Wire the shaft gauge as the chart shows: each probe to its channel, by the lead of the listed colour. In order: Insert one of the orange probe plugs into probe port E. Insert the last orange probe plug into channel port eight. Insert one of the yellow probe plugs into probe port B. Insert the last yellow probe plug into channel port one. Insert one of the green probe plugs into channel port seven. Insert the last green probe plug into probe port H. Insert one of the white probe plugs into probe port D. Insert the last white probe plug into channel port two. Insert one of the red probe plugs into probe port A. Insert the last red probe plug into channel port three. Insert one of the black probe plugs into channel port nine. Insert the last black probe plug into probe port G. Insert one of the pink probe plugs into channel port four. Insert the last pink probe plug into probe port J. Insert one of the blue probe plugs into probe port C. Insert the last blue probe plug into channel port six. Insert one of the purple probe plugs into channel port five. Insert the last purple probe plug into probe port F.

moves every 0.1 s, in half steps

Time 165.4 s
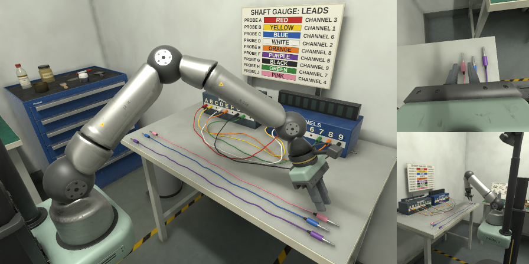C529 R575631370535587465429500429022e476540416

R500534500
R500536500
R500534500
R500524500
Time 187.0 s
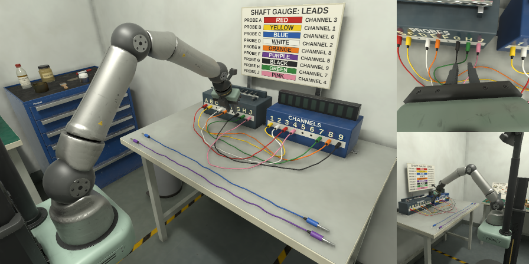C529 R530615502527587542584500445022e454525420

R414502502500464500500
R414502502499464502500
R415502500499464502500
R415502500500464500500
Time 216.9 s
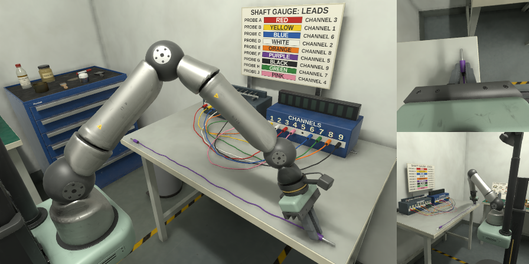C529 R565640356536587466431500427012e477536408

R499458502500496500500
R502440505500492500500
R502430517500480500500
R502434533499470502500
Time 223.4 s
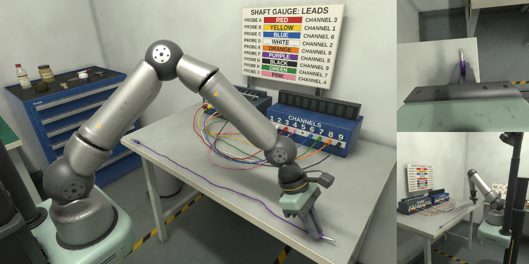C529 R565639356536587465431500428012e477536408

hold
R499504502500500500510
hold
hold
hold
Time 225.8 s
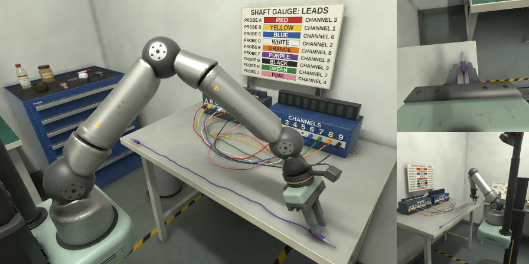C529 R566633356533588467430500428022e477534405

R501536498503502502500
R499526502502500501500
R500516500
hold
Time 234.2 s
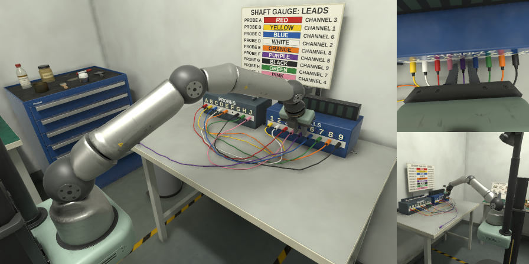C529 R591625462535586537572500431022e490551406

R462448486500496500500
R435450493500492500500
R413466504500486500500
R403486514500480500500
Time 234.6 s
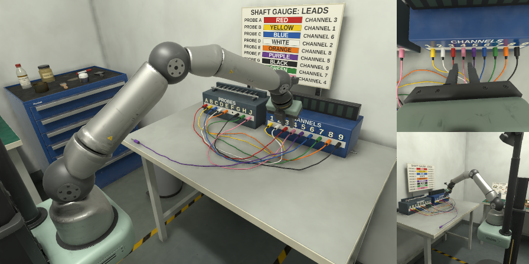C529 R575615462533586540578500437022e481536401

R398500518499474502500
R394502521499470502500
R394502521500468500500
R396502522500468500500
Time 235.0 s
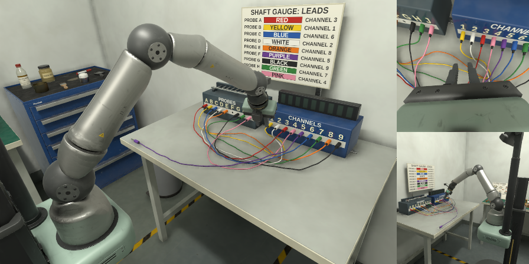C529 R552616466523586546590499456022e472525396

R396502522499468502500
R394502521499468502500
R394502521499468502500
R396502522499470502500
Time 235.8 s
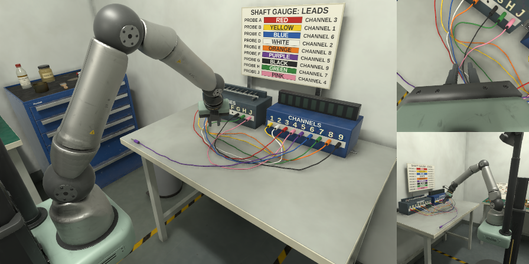C529 R508616475501586550600499500022e458514389

R394502521499468502500
R394502521499470502500
R394502521499470502500
R394502521502468501500
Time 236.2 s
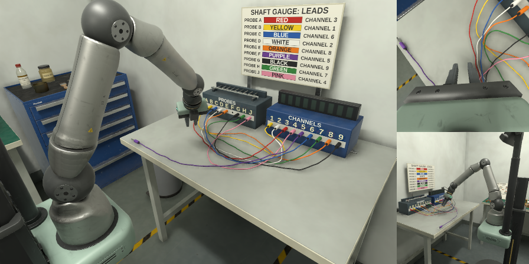C529 R482617480487587548597499526022e453512389

R396502522502468501500
R397502520500468500500
R396502522499468502500
R397502520499470502500
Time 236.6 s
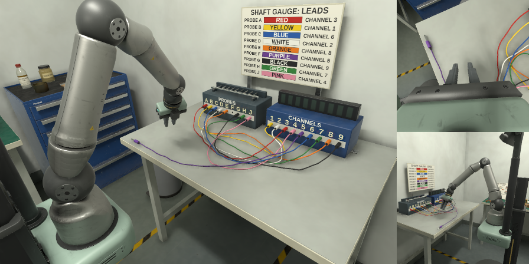C529 R459617484476586544588500548022e450510391

R397502520500470500500
R394500521500468500500
R397502520500470500500
R397502520500476500500e481500530
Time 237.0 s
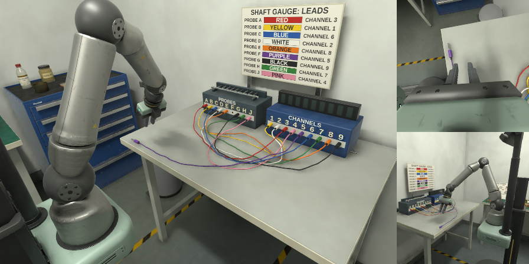C529 R436618489467587537574499567022e447511396

R405510518499482502500e484504532
R419526517499488502500
R443538512500492500500
R469542506
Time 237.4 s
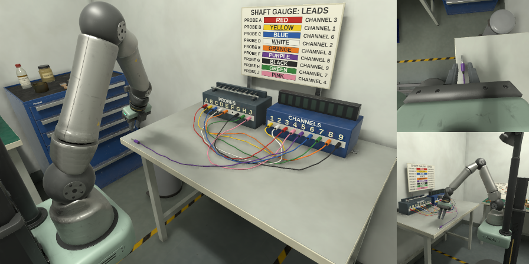C529 R420624492464587534568500573022e445512403

R489538503
R497528501
R498516499
hold
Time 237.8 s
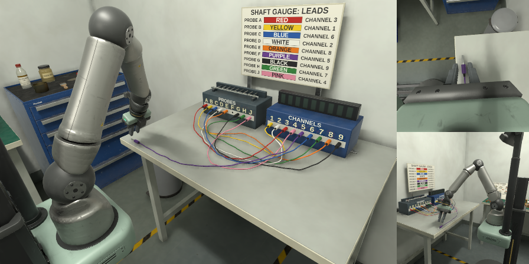C529 R419629492464587534568500573022e448515407

hold
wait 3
R503506499
R504514497
R505526496
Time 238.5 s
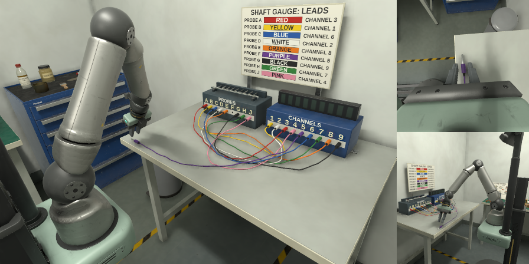C529 R420630492464587534568500573022e449516408

R505536496500498500500
R504538497
R503534499
R501524498
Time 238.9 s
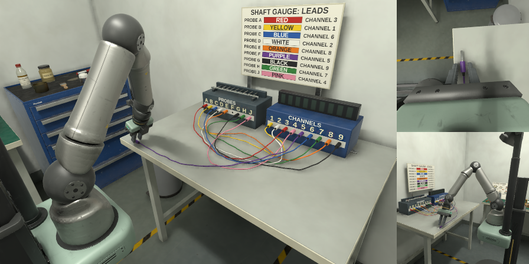C529 R420637491463587534568500574022e454520412

R500516500
hold
R500502500
R500500500500500500477
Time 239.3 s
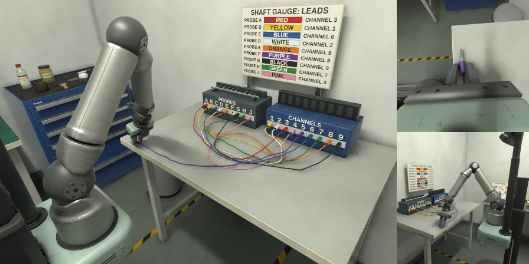C529 R420640491463587534568500574022e455521413

R500500500
hold
hold
R500498500
R500490500
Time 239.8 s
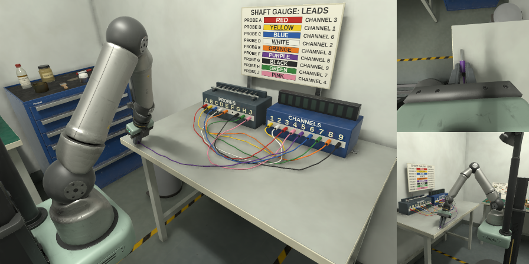C529 R420640491463587534568500574012e455521413

R500476500
R503456499500504500500
R506438501500510500500
R517430503500520500500
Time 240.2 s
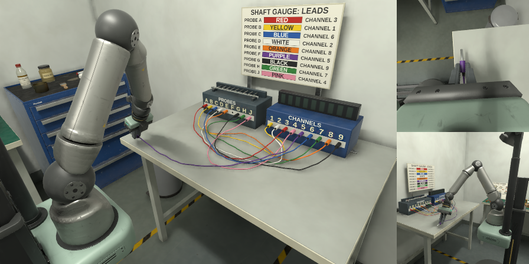C529 R421631491465587535570500571012e450516407

R535434503500530500500
R552452506500536500500
R561472507500538500500
R564488508500538500500
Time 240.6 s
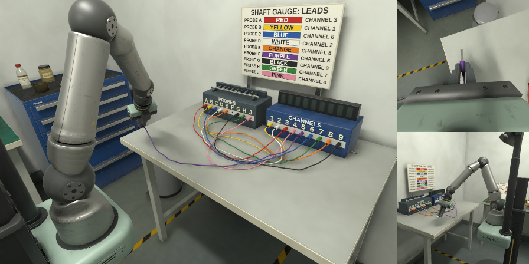C529 R431620492475587543586500551012e441510399

R567498508502538501500
R569502509500536500500
R570504507500536500500
R568504506500538500500
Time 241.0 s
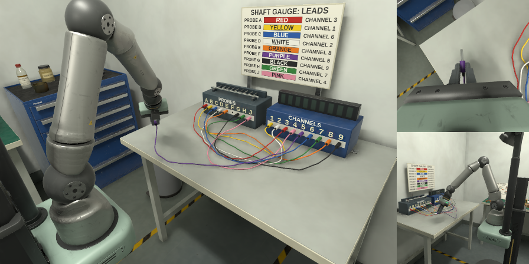C529 R446620494487587548597501524012e440509399

R568504506500538500500
R567502508501536498500
R567502508499536497500
R568502506498538499500
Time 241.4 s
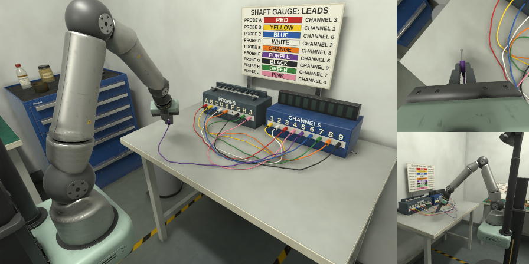C529 R461621496502587550600500496012e438510402

R568504506500538500500
R568504506501536498500
R567502508501536498500
R567502508500538500500
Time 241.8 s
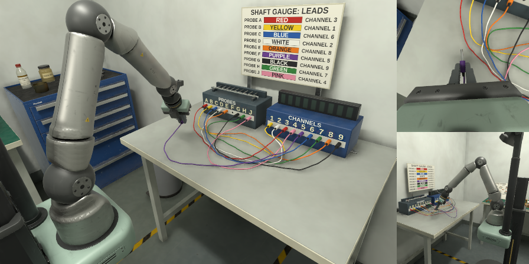C529 R476622497516586548595500468012e436511408

R568504506500538500500
R568504506498536499500
R568504506500536500500
R571502508501534498500
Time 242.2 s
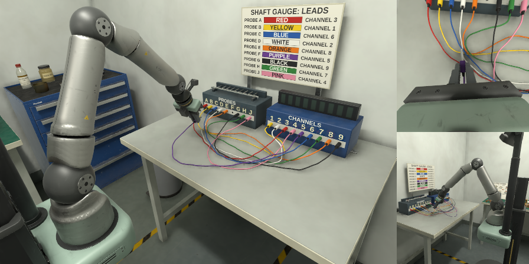C529 R491623499528587541582501443012e433515418

R571502508501530498500
R564504508500520500500
R553504507500510500500
R537504507
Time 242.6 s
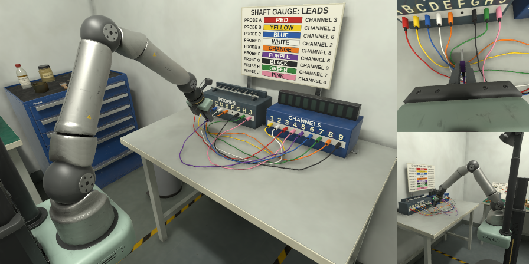C529 R506623500534587536572500431012e435520425

R520504509
R509502505
hold
hold
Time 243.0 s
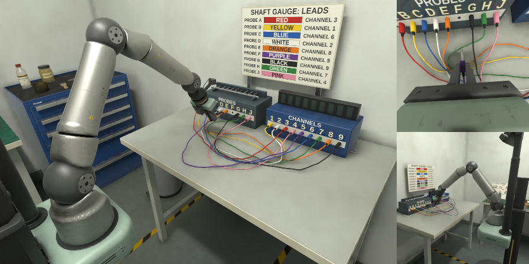C529 R508624501535587536572500430012e437521426

hold
hold
R507500508
R515500518
R527502529
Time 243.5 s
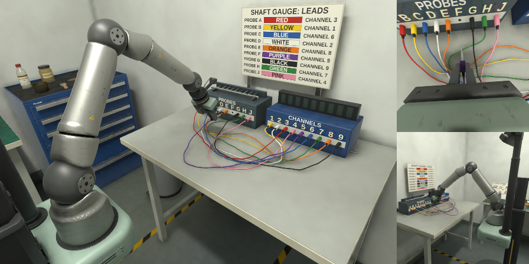C529 R510624503535587536572500430012e438523427

R537500539
R542502544
R543504542
R536512534
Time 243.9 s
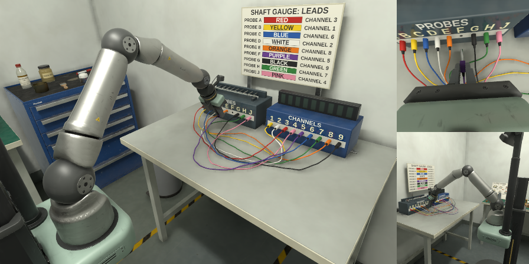C529 R519624512534587536572500430012e444530433

R525520525
R517520519
R514516515e505522519
R514508515e504520518
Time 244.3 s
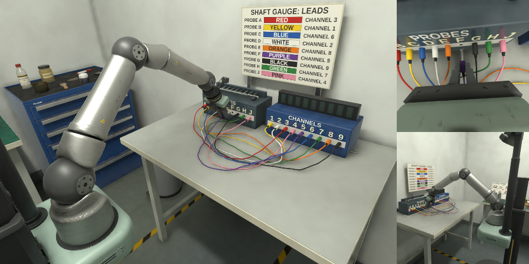C529 R523628517535587536572500430012e447536438

R515502518e508520514
R518500517e512520511
R518500517e512520511
R516500516e513518510
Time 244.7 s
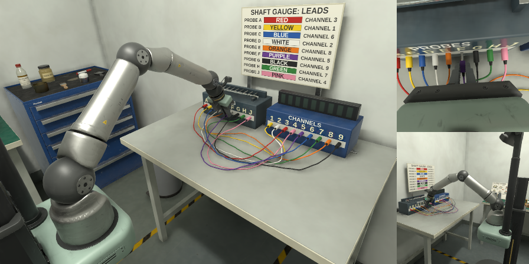C529 R527628521534587536572500430012e449540440

R515500518e511518509
R515500518e511518509
R516500516e509518508
R517500519e509516508
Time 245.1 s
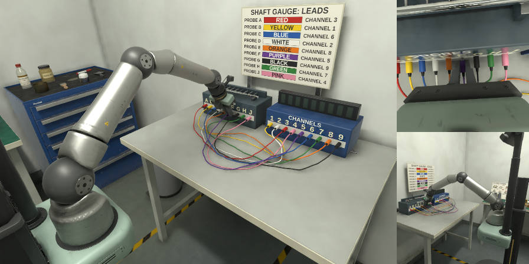C529 R529629523534587535572500430012e451544442

R514500515e508514507
R511500513e506512506
R511500513e507510504
R508500509e503502502
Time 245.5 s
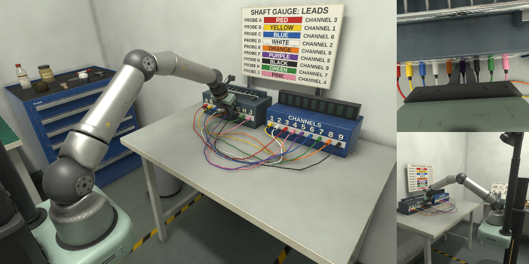C529 R530629524533588535572500430012e452546443

R504500505e498496499
R502500501e497492496
R497500498e496492495
Re497494498
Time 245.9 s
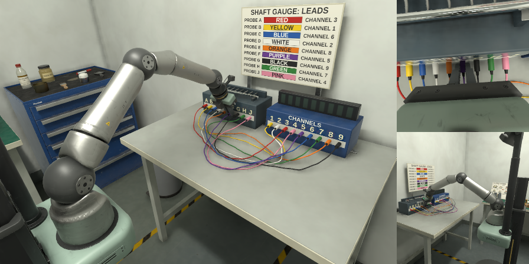C529 R530629524535587536572500430012e452544442

hold
hold
hold
R497500498500500500510
hold
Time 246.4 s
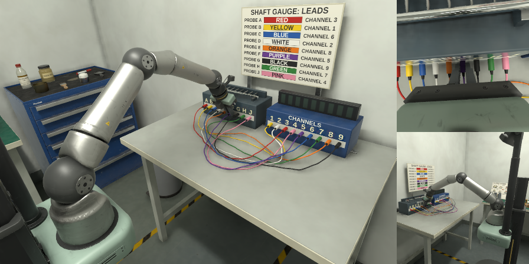C529 R530629524535586536572500430012e451544442

hold
hold
R499496497
R496488495
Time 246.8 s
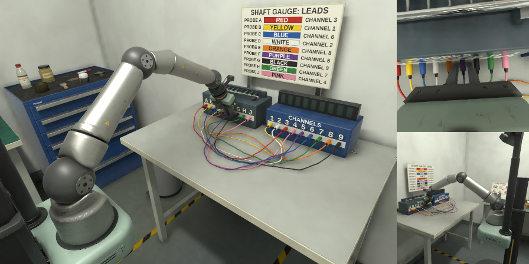C529 R530628523535586536572500430022e451543442

R493476492
R488462489
R480448479498500499540
R471434470498500499540
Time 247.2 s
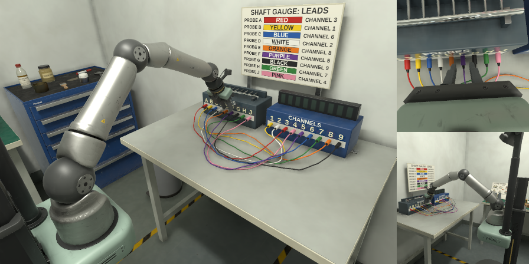C529 R526618520535586536572499431046e448537439

R464432462499500502540
R457438455499500502540
R455446454500500500539
R458452456
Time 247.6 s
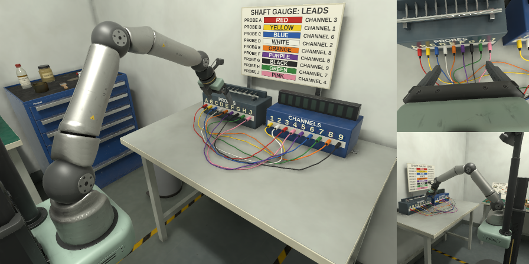C529 R518606512535586536572500431110e439524429

R468462464
R472470473
R480480479
R487486486
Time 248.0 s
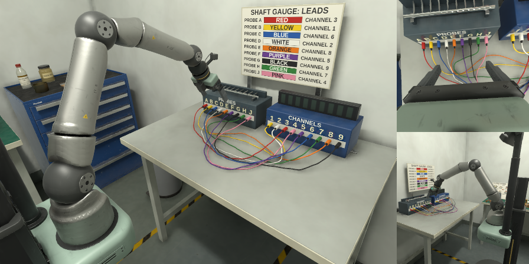C529 R511599504535586536572500431110e433517421

R494492494
hold
hold
hold
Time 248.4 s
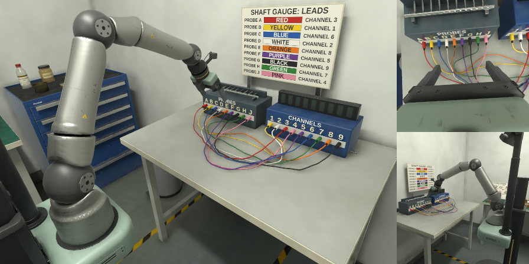C529 R511598504535586536572500431110e433516420

hold
hold
hold
hold
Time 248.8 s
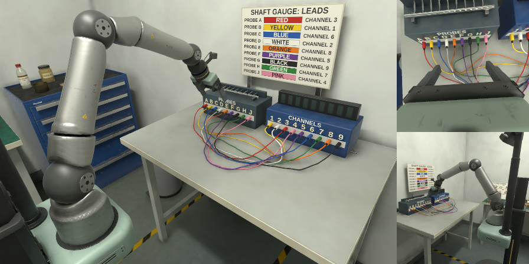C529 R511598504535587536572500431110e433516420

done
